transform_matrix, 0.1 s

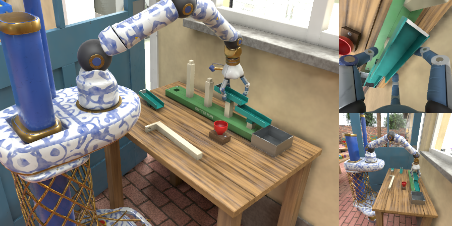R 656 -115 153, 15 1 -99, 99 0 15, 86, tips 0 -51 147, 44 26 147, -44 25 147. Base. Camera -445 -968 800, 57 66 -48, 76 -65 1
matrix: 0.001 0.989 0.148 0.656 1.000 -0.003 0.015 -0.115 0.015 0.147 -0.989 0.153; gripper: 0.086; thumb: 0.000 -0.051 0.147; index: 0.044 0.026 0.147; middle: -0.044 0.025 0.147
base: 0.000 0.000 0.000

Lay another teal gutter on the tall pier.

matrix: 0.001 0.989 0.148 0.658 1.000 -0.003 0.015 -0.115 0.015 0.147 -0.989 0.167; thumb: 0.000 -0.052 0.147; index: 0.045 0.026 0.146
